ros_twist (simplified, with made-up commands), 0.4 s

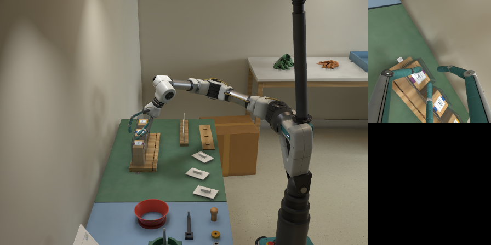R 786 -306 188, 56 -10 -82, 25 -93 28, 46, tips 0 -30 200, 26 15 199, -26 14 200. Base. Camera 808 1618 1156, -13 -89 -43, -99 14 0

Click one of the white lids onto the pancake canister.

twist: {linear: {x: 0.001, y: 0.000, z: 0.001}, angular: {x: 0.00, y: 0.00, z: 0.00}}
gripper: {position: 0.047}
thumb: {thumb_x: 0.000, thumb_y: 0.000, thumb_z: 0.000}
index: {index_x: 0.000, index_y: 0.000, index_z: 0.000}
middle: {middle_x: 0.000, middle_y: 0.000, middle_z: 0.000}
cmd_vel: {linear: {x: 0.000, y: 0.000}, angular: {z: 0.000}}
